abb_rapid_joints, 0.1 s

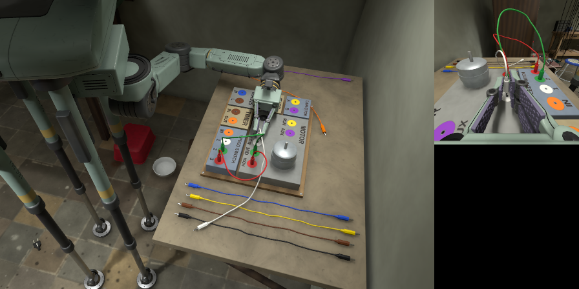R joints -75 75 87 107 28 81 81, 592 -51 90, -33 -92 -22, -94 34 -1, 11. Torso joints 604. Base. Camera 405 -749 845, 5 65 -76, 100 -8 0
MoveAbsJ [-75.4,74.7,87.3,107.3,28.1,81.0,81.2], vmax, fine, tool0;
g_MoveTo 10.8;
Set_torso [603.8];
Set_base [0.0,0.0,0.0];

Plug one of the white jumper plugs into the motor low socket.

MoveAbsJ [-75.5,74.6,87.5,107.2,28.3,81.1,81.3], vmax, fine, tool0;
g_MoveTo 0.0;
Set_base [-0.1,0.0,0.0];
